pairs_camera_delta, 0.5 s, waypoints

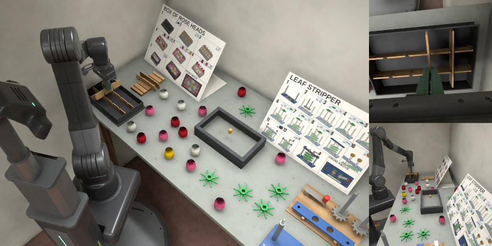R -347 -162 1525, 0 64 77, -72 -54 45, 2. Base. Camera 1151, 0 -64 -77

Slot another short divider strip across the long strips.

position x=+0 y=+16 z=+20 grip=-2
